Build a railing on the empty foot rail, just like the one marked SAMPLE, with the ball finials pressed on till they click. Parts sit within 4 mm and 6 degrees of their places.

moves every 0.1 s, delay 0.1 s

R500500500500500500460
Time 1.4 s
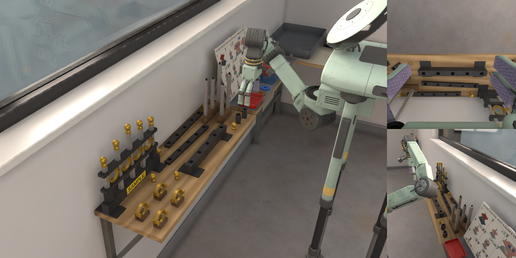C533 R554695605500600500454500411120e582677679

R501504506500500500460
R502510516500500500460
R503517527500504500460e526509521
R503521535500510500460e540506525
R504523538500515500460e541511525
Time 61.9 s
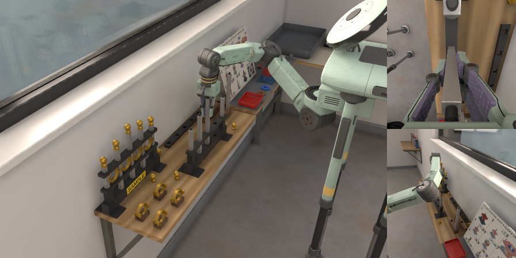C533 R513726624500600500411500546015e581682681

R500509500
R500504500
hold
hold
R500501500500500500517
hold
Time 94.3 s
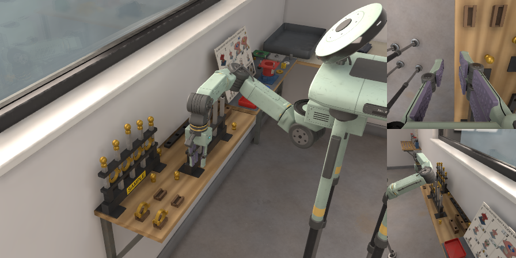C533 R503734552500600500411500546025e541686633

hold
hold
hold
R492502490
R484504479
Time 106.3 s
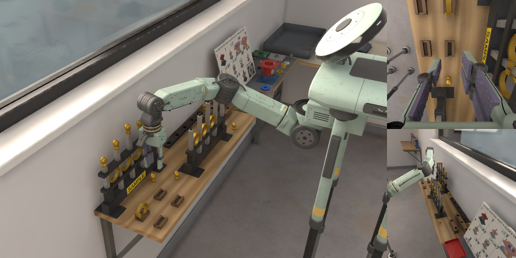C533 R461734543500600500411500546033e526689600

R481529459
R482528463
R486522473
R491515482
R495507492
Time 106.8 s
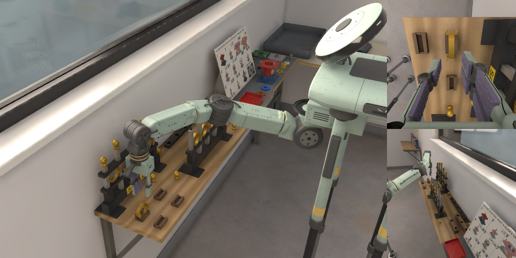C533 R453748524500600500411500546033e522698580

hold
hold
hold
R500500500
hold
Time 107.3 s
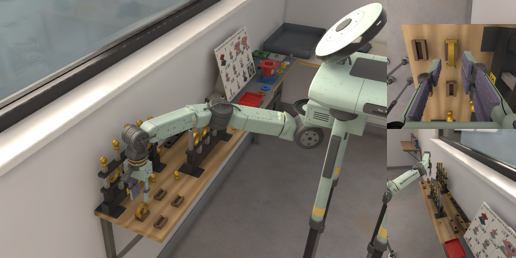C533 R452749522500600500411500546033e522698579

R500505500
R501512501500499500500
R501518501
R501519500
R500518500
R500512500
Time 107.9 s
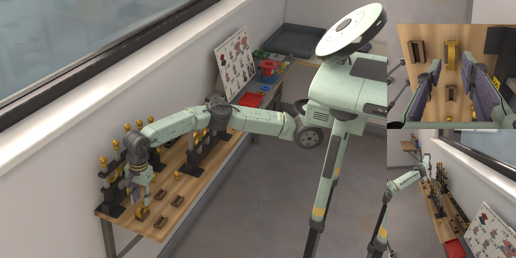C533 R453757522500600500411500545033e521702581

R500508500
hold
hold
R500499501501500499467
hold
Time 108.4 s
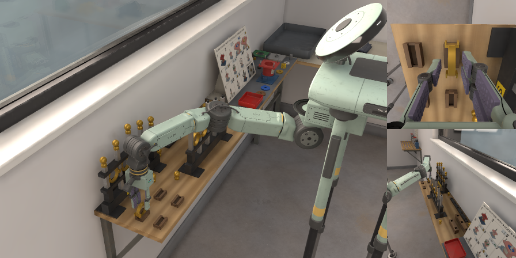C533 R453759523500600500411500545033e521703581

R500500500500500500500
hold
hold
hold
hold
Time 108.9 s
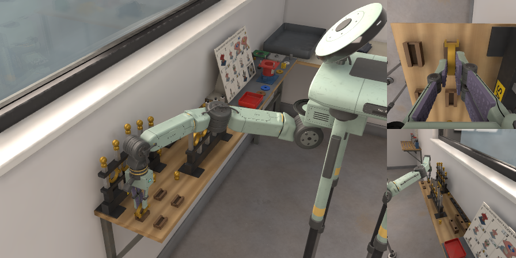C533 R453759523500600500411500545012e521703581

hold
hold
hold
R500491500
R500482500
